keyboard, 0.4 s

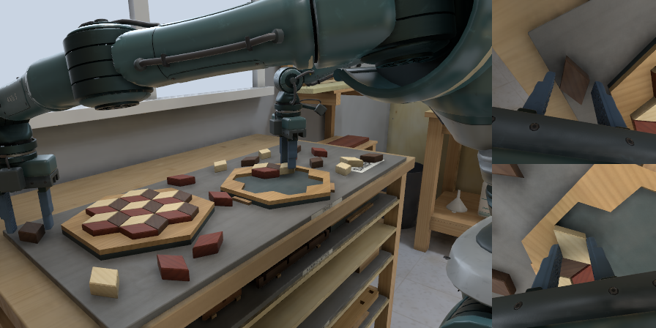R 104 259 905, 1 100 0, 32 -1 -95, 35. L -396 275 593, 0 100 0, 98 0 20, 51. Base. Camera 314, -1 28 96, 100 2 0

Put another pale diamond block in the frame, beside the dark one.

R> z15 L> x40
